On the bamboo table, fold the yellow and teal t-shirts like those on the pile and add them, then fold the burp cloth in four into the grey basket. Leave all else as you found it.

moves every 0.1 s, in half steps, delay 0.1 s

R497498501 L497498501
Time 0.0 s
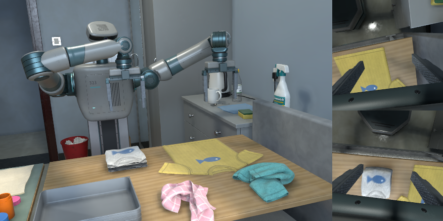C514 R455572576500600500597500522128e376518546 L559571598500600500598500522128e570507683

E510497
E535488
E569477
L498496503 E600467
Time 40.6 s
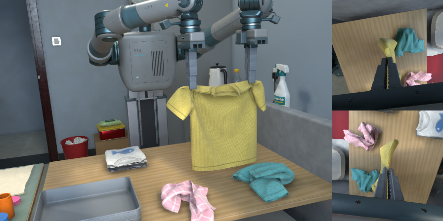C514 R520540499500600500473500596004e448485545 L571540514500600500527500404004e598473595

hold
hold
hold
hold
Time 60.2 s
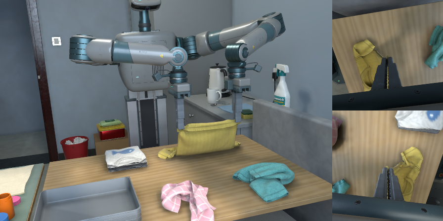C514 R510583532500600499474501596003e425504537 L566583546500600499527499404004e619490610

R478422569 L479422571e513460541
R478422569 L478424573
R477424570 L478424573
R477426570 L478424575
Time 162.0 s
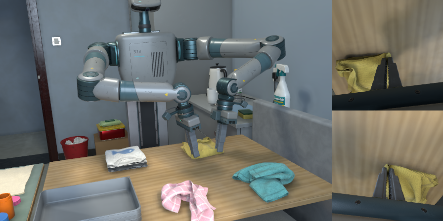C514 R524616543519598507462501592006e427539539 L549616553484598493538499408005e620516608

R496454511499500502500 L493456513
R495436513 L493438513501502498500
R495424513 L492424512
R493420513501500503500 L492420510503502499500
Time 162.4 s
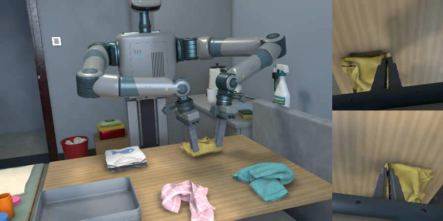C514 R524611544518598507462500592006e427536539 L548611554484598493538499408005e621514609

R494420506 L491418507e501456504
R492420504 L492420504e501456504
R493418502 L491420501e496454501
R491418501500500500500 L489420500
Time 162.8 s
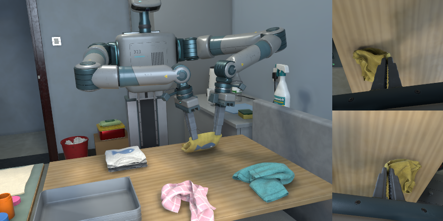C514 R523597546517598507462500593006e427529537 L547597555484599494537500407005e621507610

R489420500 L487418500
R485420499 L485420499
R484420497e489448496 L484420498
R480420495 L480422495
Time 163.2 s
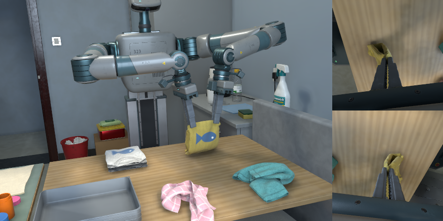C514 R522585545517598507462500593006e426522536 L546585555484599494537500407005e621500611

R472426490 L471426492
R464430487 L462430487e475458476
R456438480 L454438480
R449444476 L447444475
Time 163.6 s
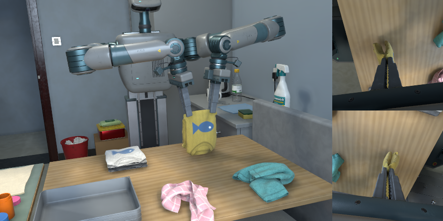C514 R519574544517598507462500593006e422514536 L542575554484599494537500407005e619494610

R444450472 L442450471
R439456468 L439456468
R437462467 L437462467
R434470466 L434468466
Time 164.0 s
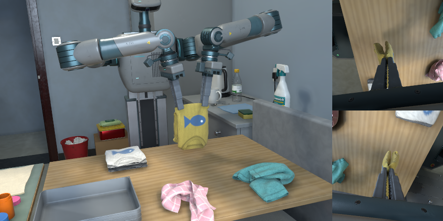C514 R509565539517598507462500593006e415510536 L533566549485599494537501407005e612489603

R431476467500502500500 L431478467e444484448
R428484468 L429486466e440486447
R426490470500504500500 L427492466497504501500
R425494471500504500500 L427496468
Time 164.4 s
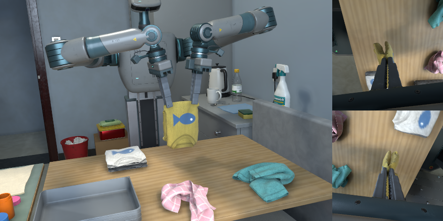C514 R499562533517598507463500593006e405508536 L522563543485599495537501407005e604485595

R425498473500506500500 L427498468497506501500
R426498476499506502500 L427498468500506500500
R424498475499506502500e438500514 L426498470500506500500
R424498475499506502500e437500516 L426500470500506500500e432504453
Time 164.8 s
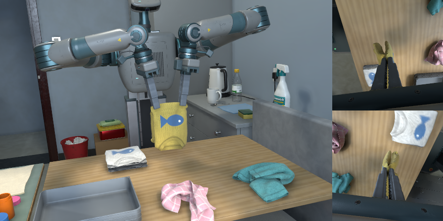C514 R487562528518598506466500594006e394509538 L511562537484599495534500406005e594485587

R424498475500506500500e436502518 L428500470499506502500e431500456
R425498478500506500500e438504518 L428498470497506501500e432502459
R425498478502506501500e440506519 L427498472497506501500e429504460
R426498476502506501500e447506519 L427498472498506499500
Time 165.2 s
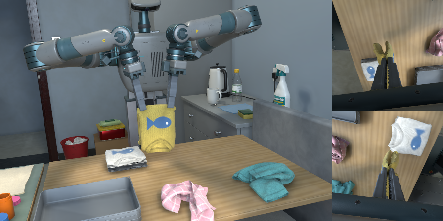C514 R475562524518598506469500595006e383509541 L499562532484599495531501405005e583485580

R426498476500506500500e446504521 L428498470500506500500
R426498474499506502500 L428498470500506500500
R426496474499506502500 L428498468499506502500
R429498473 L428500470
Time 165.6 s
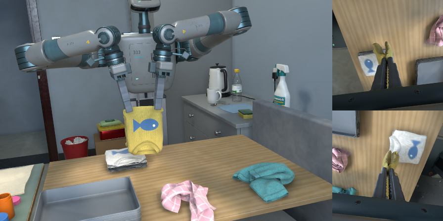C514 R464562520518598506471500596006e373510544 L489562528484599496528501404005e572486574

R430498471500504500500 L430502469e424514469
R432500472 L430502469e423510473
R441500475 L440500472
R452502479 L454500480
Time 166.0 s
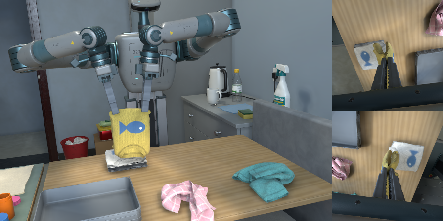C514 R452562515518598506474499596006e366510548 L476563522484599497526501404005e560487570

R470500487 L472500488
hold
hold
hold
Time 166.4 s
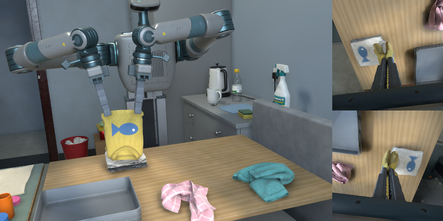C514 R447562512518598506474499596006e362511550 L471563519484599496527501404005e554488568

hold
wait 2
R505498504 L503498503
L505498504
hold
